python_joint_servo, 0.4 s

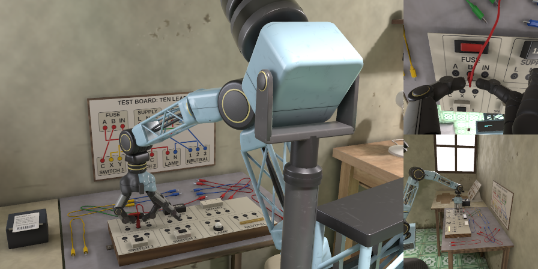R joints -22 18 -5 100 4 63 117, 648 195 886, -2 2 -100, -20 -98 -2, 20, tips 0 -22 158, 30 124 158, 0 20 161, -30 124 157. Torso joints 239. Camera -469 645 1519, 82 -51 -27, -53 -85 0
arm.servo_j([-0.383, 0.314, -0.094, 1.746, 0.065, 1.093, 2.034])
arm.gripper.move(0.020)
arm.move_thumb(0.000, -0.022, 0.158)
arm.move_index(0.030, 0.124, 0.158)
arm.move_middle(0.000, 0.020, 0.161)
arm.move_ring(-0.030, 0.124, 0.157)
torso.move(0.239)

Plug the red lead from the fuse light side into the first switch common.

arm.servo_j([-0.386, 0.299, -0.094, 1.745, 0.063, 1.109, 2.038])
arm.gripper.move(0.038)
arm.move_thumb(0.000, -0.033, 0.158)
arm.move_middle(0.000, 0.031, 0.160)
arm.move_ring(-0.030, 0.126, 0.157)
